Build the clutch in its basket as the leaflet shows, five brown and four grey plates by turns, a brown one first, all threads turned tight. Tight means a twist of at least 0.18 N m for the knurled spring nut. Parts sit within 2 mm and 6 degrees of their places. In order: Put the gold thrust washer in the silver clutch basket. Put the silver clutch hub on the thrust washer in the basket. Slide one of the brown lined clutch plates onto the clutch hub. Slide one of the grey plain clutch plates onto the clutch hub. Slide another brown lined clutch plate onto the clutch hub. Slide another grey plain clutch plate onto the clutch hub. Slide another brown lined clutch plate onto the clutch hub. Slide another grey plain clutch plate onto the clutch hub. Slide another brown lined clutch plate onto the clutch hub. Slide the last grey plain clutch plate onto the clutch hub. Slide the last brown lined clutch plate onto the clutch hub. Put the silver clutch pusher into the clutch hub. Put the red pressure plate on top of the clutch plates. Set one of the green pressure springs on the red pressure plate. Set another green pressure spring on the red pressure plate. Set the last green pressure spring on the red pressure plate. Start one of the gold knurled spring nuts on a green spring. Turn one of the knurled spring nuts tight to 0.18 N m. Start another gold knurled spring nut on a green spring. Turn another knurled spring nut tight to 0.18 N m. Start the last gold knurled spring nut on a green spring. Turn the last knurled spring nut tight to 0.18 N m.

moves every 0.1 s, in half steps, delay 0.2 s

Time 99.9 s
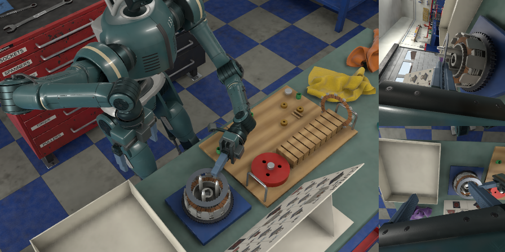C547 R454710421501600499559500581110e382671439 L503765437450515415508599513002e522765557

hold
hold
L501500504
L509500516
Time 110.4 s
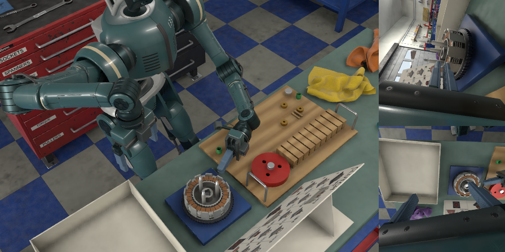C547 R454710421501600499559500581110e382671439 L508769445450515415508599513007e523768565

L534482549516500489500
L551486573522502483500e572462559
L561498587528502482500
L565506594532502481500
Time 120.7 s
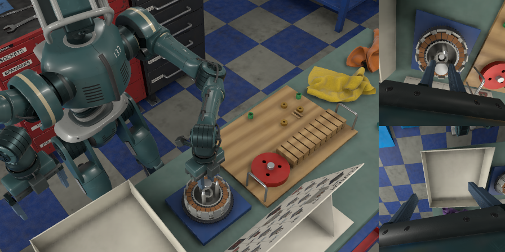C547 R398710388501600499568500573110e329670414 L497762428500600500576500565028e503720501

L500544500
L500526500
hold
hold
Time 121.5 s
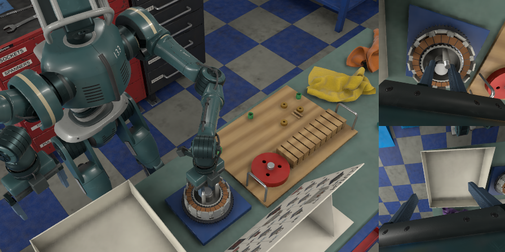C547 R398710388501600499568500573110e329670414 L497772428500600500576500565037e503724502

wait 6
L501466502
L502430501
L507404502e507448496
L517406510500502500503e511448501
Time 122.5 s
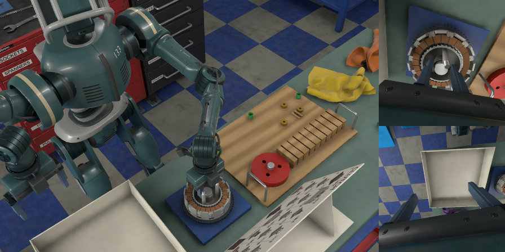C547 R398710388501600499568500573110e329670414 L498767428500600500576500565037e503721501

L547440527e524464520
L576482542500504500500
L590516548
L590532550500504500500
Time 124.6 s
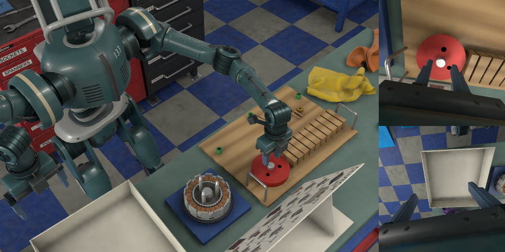C547 R398710388501600499568500573110e329671414 L551776458500600501581500559040e518723525

L498522501
hold
L499500498
L500500500499500498460
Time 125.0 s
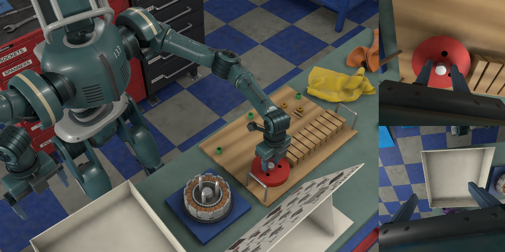C547 R398710388501600499568500573110e329671414 L551782458500600501581500559040e517725525

L500500500
hold
hold
hold
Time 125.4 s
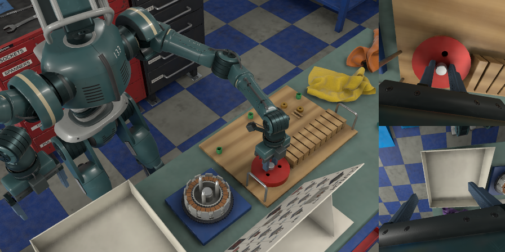C547 R398710388501600499568500573110e329671414 L551782458501600500581499559024e517725525

hold
L500466500
L499430498
L496398495500500500500
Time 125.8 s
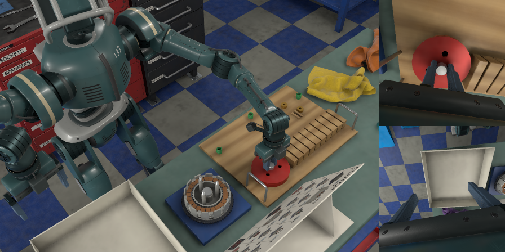C547 R398711388500600499568500573110e329671414 L551778458501600501580499559023e518725525

L485390492
L463396479500498500500
L442414468e495464483
L424434458e491470474
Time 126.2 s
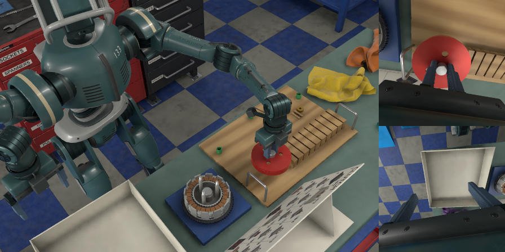C547 R398710388501600499568500573110e329670414 L548759456501600501580499560023e519716523

L415448453500498500500e485478469
L410460450e481484460
L407468449498498501500e478490458
L405478449e478478458
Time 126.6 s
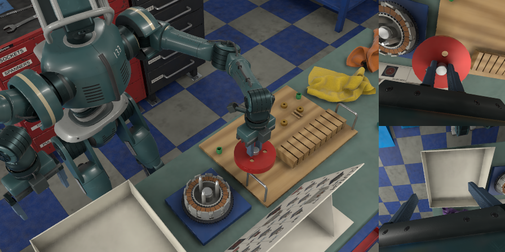C547 R398710388501600499568500573110e329670414 L530748446501600501579499561023e516711517

L403486448500498500500e472480458
L403496448500498500500e465492449
L405504449500498500500e462502450
L424516458e469504463
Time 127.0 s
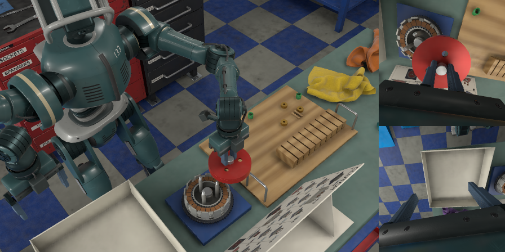C547 R398710388501600499568500573110e329670414 L510745435501600500578499562023e510708507

L446526471
L473520485
hold
hold
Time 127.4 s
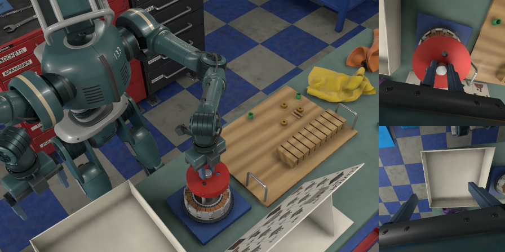C547 R398710388501600499568500573110e329671415 L497749428501600500578499563023e504710500

hold
hold
L500506500
L501516502498500501500
L501522502
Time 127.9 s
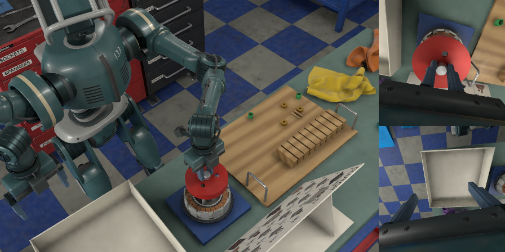C547 R398710388501600499568500573110e329671415 L497750428501600500578499563023e504710500

L500520500
L500522500
L500522500
L500514500
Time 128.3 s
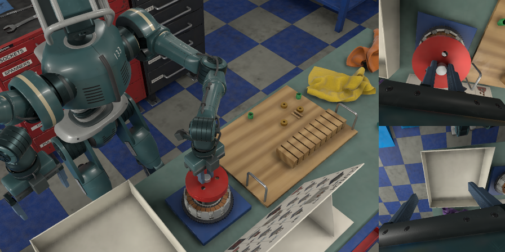C547 R398710388501600499568500573110e329671415 L497755428501600499578500563023e505713501

hold
hold
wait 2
L500516500
L500536500
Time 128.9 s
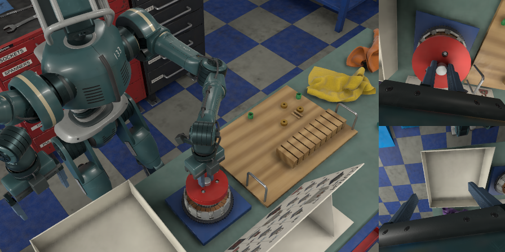C547 R398710388501600499568500573110e329671415 L498757428501600499578500563023e505715501

L501546502
L500540500
L500522500
L500506500
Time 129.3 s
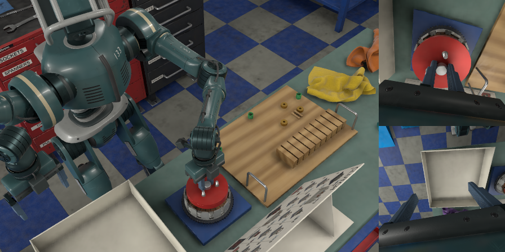C547 R398710388501600499568500573110e329671415 L498765428501600499578500563024e505719502

hold
hold
L500500500500500500510
L500500500500500500509
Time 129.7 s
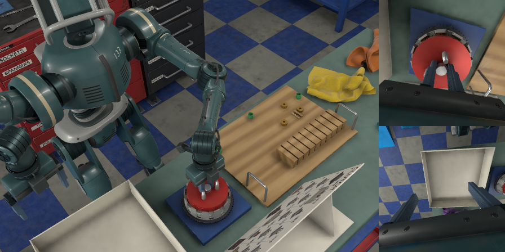C547 R398710388501600499568500573110e329671415 L498767428501600499578500563024e505720502

hold
hold
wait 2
L498468501
L502434506500502500503
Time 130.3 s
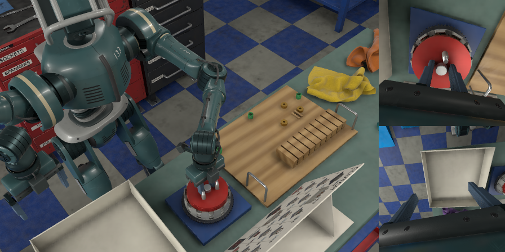C547 R398710388501600499568500573110e329671415 L498767428501600499578500563033e505720502

L511420526500506500500
L524432549500510500500
L536466571500514500500e548486563
L544500585500518500500e554494585
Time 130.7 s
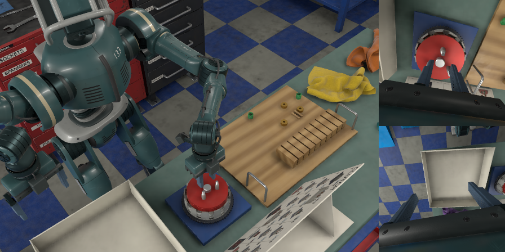C547 R398710388501600499568500573110e329671415 L499754431501600499580500560036e509714506

L546520593502520499500e553496593
L545526596502520501500e544502594
L545526596502520501500
L546524593501520502500
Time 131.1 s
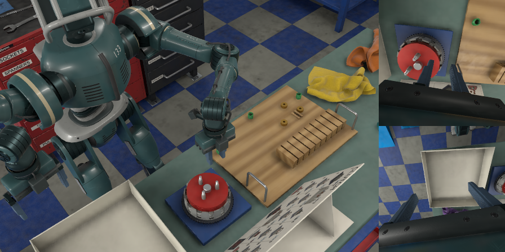C547 R398711388501600499568500573110e329671414 L508754450502600499587499549036e520713525

L546526593500520500500
L546526593502520499500
L546524593502520499500
L544524594500520500500
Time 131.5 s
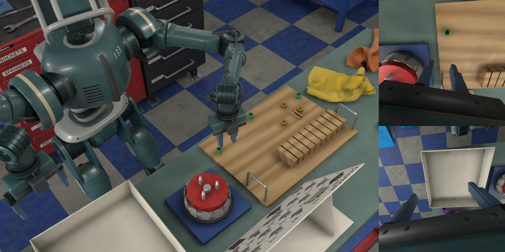C547 R398710388501600499568500573110e329671415 L518759470501600499593500536036e524717546

L544524594500520500500
L546524593502518499500e489492590
L546524591502518501500
L546524593502520501500
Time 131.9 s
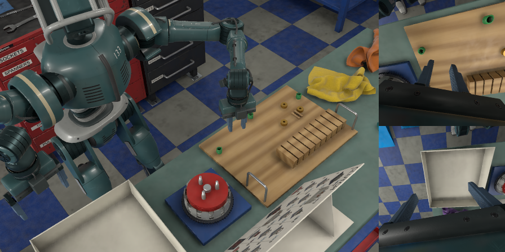C547 R398710388501600499568500573110e329671414 L527765490501600499598499521036e523717567

L544526594500520500500
L543526590500520500500
L534532572500516500500
L524538549502510499500
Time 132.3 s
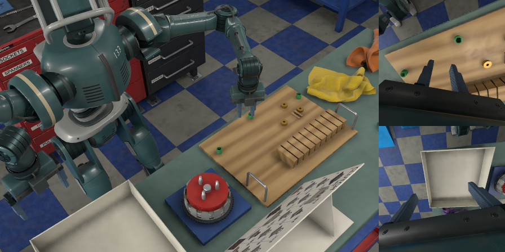C547 R398710388501600499568500573110e329671414 L537770511500600500600500507036e518716585

L513528525
hold
hold
hold
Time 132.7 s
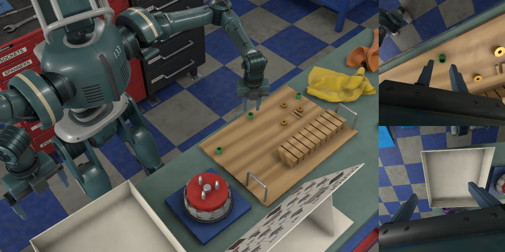C547 R398710388501600499568500573110e329671414 L541776520500600501600500500036e516716589

hold
L500522500
L500542500500502500500
L500552500
L500546500
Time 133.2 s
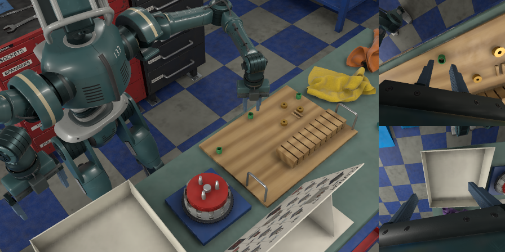C547 R398710388501600499568500573110e329671414 L541779520501600501600499500036e516717589

L500528500
hold
hold
L498500501500500500480
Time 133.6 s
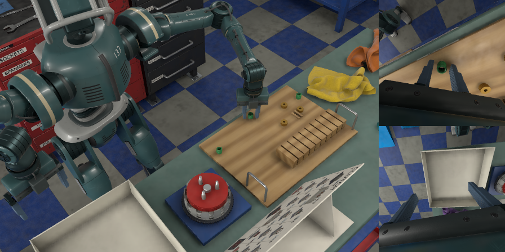C547 R398710388501600499568500573110e329671414 L541787520500600501600500500036e516719588

hold
L500500500
hold
hold
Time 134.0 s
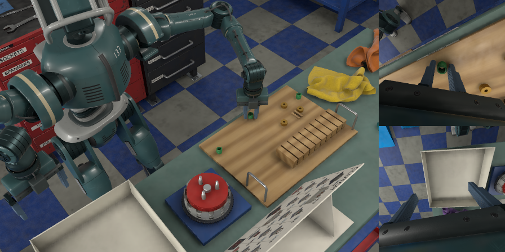C547 R398710388501600499568500573110e329671414 L541787520501600501600499500021e516719588

hold
L500500500500500500494
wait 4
L488480480
L476462457
L463456433
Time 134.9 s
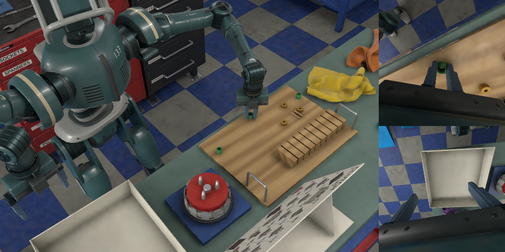C547 R398710388501600499568500573110e329671414 L540785518500600501600500500020e516719587

L455462419
L451466412
L450466410
L449466410
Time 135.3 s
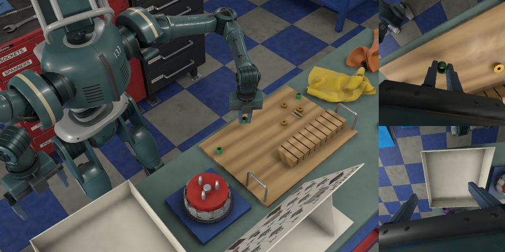C547 R398710388501600499568500573110e329671414 L531777502501600501600499500020e521720575

L449466412e514498415
L451466412e510494414
L451466412e504494408
L449466412498502501500e498494409
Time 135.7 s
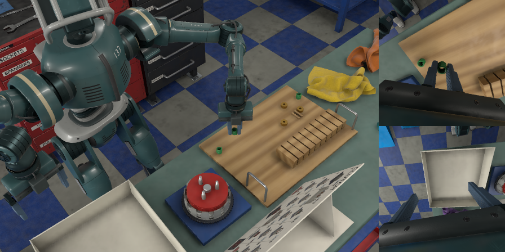C547 R398710388501600499568500573110e329670414 L521770483501600501600499500020e524721556

L449466412e492492409
L451464412e486484402
L451466412
L451466412
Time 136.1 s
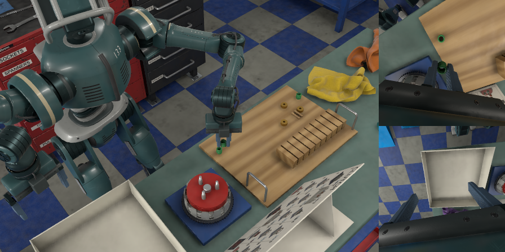C547 R398710388501600499568500573110e329670414 L510762464500600500600500499020e522719536

L449466412
L449466412
L452468416
L460486430
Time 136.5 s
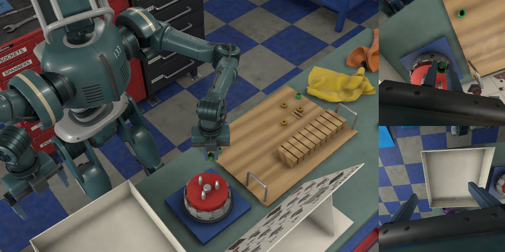C547 R398710388501600499568500573110e329670414 L499755445500600500600500499020e515714516

L471506448
L486510473
hold
hold
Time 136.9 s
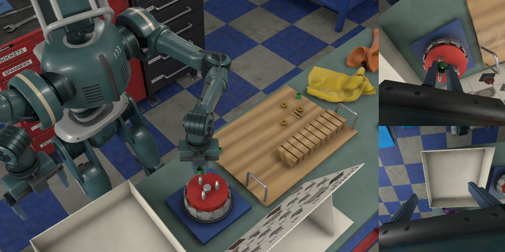C547 R398710388501600499568500573110e329670414 L493754433500600500600500499020e508713505

hold
L500514500
L500526500
L501532502
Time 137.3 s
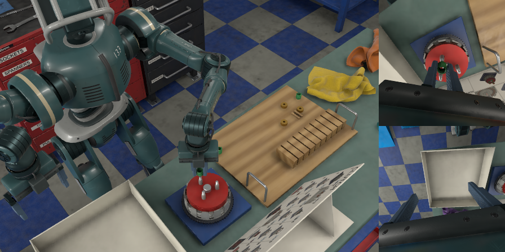C547 R398710388501600499568500573110e329670414 L493756433500600500600500499020e508713505

L501534502
L500540500
L500542500e501512502
L500528500e501508502
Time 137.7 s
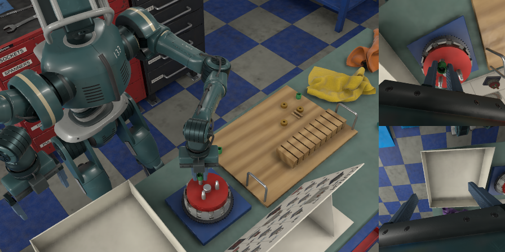C547 R398710388501600499568500573110e329671414 L493763433500600500600500499020e508718506

Le500504500
hold
hold
L500502500500500500512
hold
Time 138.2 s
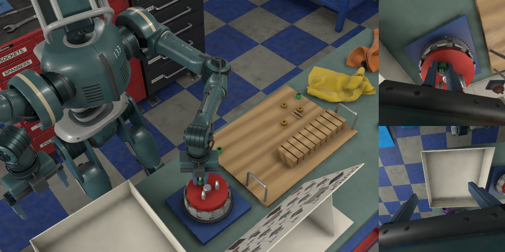C547 R398710388501600499568500573110e329670414 L493766433500600500600500499020e508718506

hold
hold
hold
hold
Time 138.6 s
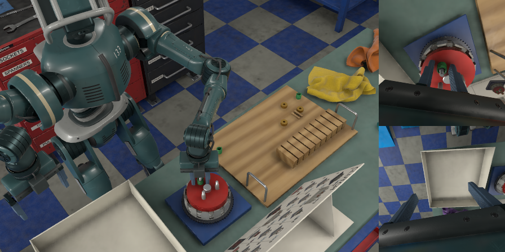C547 R398710388501600499568500573110e329670414 L493766433500600500600500499032e508719506

L504468505500502500500
L507442519500506500504
L518454549500514500500
L530490579500522500500
L536518594500524500500
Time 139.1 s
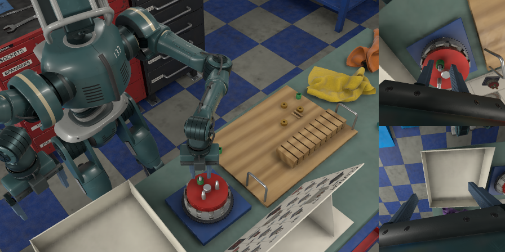C547 R398710388501600499568500573110e329670414 L495758438501600500600499494036e511715510

L536532594502524499500e542514592
L534538594502526501500
L534540594502526501500
L534538594500524500500
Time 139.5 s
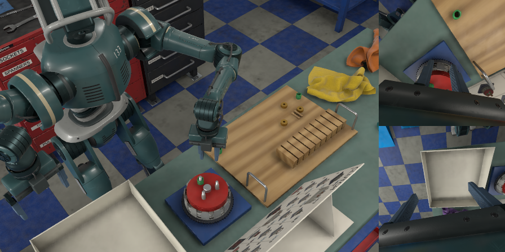C547 R398710388501600499568500573110e329671414 L503765461500600500596500473036e520719530

L533538590500524500500
L526544572500518500500
L520546549502512499500
L510530522
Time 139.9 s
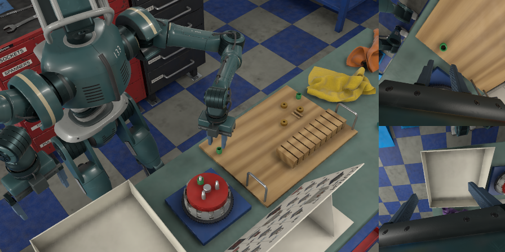C547 R398710388501600499568500573110e329671414 L509772477501600500592499460036e523723550

L504510507500502500500
L500500500
hold
L499504498
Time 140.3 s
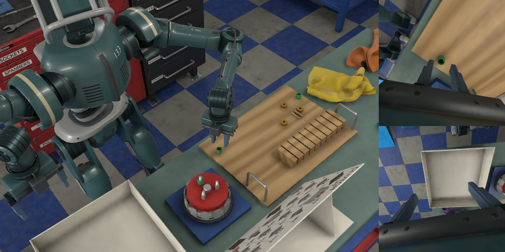C547 R398710388501600499568500573110e329670414 L510776480501600500590499457036e523724553

L498522499
L496540499
L498550501
L500546500
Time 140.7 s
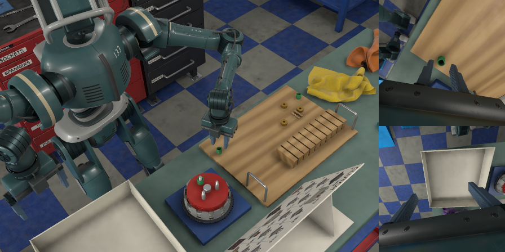C547 R398710388501600499568500573110e329670414 L510780480501600500590499457036e523726553

L500528500
hold
L500500500
L500500500500500500479
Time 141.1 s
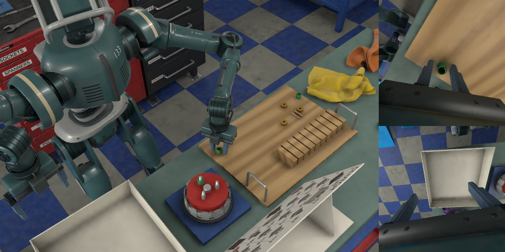C547 R398710388501600499568500573110e329670414 L510787480501600500590499457036e522728553

hold
hold
hold
hold
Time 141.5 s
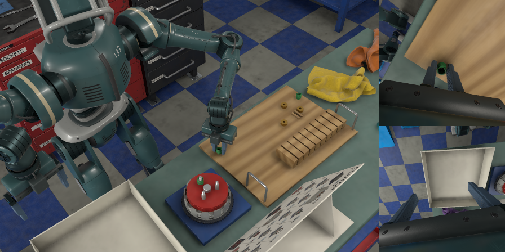C547 R398710388501600499568500573110e329670414 L510787480501600500590499457019e522728553

hold
L500500500500500500495
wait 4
L499470496
L499440488500502500500e507472488
L497424468500506500500e506466463
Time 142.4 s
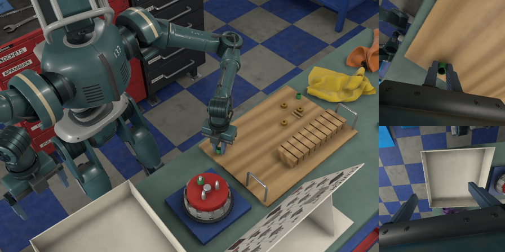C547 R398710388501600499568500573110e329670414 L510785480501600500590499457019e522728553

L496426447502508501500e503470443
L493438427502512501500e497472420
L491450415500514500500
L492456411499514498500
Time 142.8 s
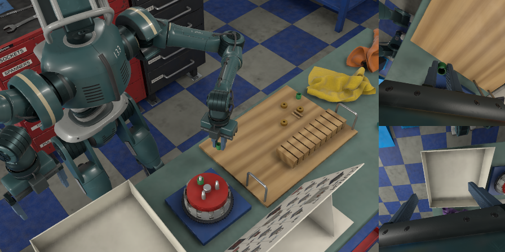C547 R398710388501600499568500573110e329671414 L509770469500600501588500452019e523721541

L492458409498514499500
L492458409498514501500
L492458411500514500500
L492458411499514498500
